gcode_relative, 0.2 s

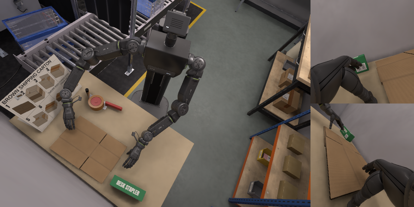R 555 -478 811, 34 17 -93, 83 41 37, 81, tips 13 -11 103, 18 89 104, 3 89 105, -10 90 102, -23 86 87. L 698 -68 817, 45 -46 -77, -87 -2 -49, 81, tips 13 10 103, 18 -89 104, 3 -90 105, -11 -90 102, -24 -88 86. Base. Camera 899 -40 1972, -50 5 -87, -21 96 18

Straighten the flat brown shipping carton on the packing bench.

T1 G91 G1 X0.2 Y-0.2 Z-3.6
T2 G91 G1 X-0.7 Y0.0 Z-3.5
